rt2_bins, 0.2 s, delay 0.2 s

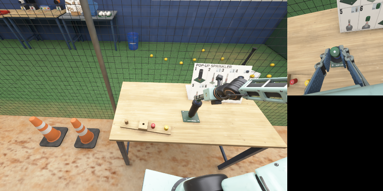R 553 -88 220, 55 15 -82, 27 -96 1, 27. Base. Camera -4 152 778, 66 14 -74, 21 -98 0

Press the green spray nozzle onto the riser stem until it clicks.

0 128 128 131 129 128 129 231 128 128 128
